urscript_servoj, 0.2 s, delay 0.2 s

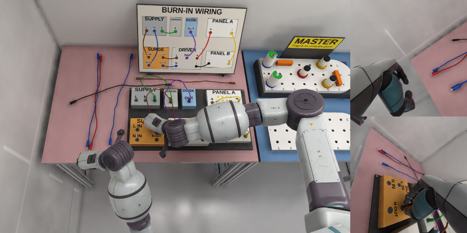R joints 92 26 -106 107 32 -62 59, 656 73 71, 20 -19 -96, 79 62 4, 0, tips 21 47 152, 34 67 154, 9 66 155. L joints 23 2 4 123 -38 -115 47, 541 360 101, -1 1 -100, -27 -96 0, 10, tips 24 -37 134, 26 -80 135, 9 -55 93. Torso joints 551. Base. Camera 216 198 1201, 38 -18 -91, -28 -96 7
servoj([1.6000, 0.4488, -1.8468, 1.8672, 0.5578, -1.0784, 1.0230]) # right
rq_move(255) # right
set_thumb([0.021, 0.047, 0.152]) # right
set_index([0.034, 0.067, 0.154]) # right
set_middle([0.009, 0.066, 0.155]) # right
servoj([0.3993, 0.0305, 0.0768, 2.1388, -0.6668, -2.0075, 0.8195]) # left
rq_move(233) # left
set_thumb([0.024, -0.037, 0.134]) # left
set_index([0.026, -0.080, 0.135]) # left
set_middle([0.009, -0.055, 0.093]) # left
set_torso([0.551])
set_base([0.000, 0.000, 0.0000])

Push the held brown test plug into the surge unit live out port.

servoj([1.5809, 0.4396, -1.8629, 1.8420, 0.5368, -1.0585, 1.0330]) # right
set_thumb([0.024, 0.067, 0.144]) # right
set_index([0.032, 0.058, 0.150]) # right
set_middle([0.008, 0.055, 0.149]) # right
servoj([0.3992, 0.0303, 0.0777, 2.1310, -0.6656, -2.0040, 0.8214]) # left
set_thumb([0.024, -0.036, 0.134]) # left
set_middle([0.009, -0.054, 0.092]) # left
